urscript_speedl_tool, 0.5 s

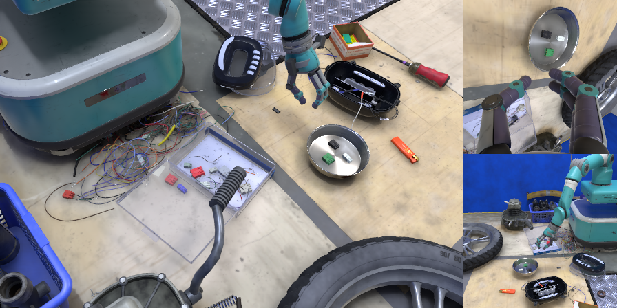R 214 617 574, 35 87 -33, 71 -48 -52, 22, tips 0 -18 122, 10 18 123, -10 18 123. Camera 760, 5 83 56, 100 -6 0

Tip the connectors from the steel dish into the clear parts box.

speedl(in_tool([0.001, -0.015, 0.028, 0.00, 0.00, 0.00]), a=5)
rq_move(204)
set_thumb([0.000, 0.000, 0.000])
set_index([0.000, 0.000, 0.000])
set_middle([0.000, 0.000, 0.000])
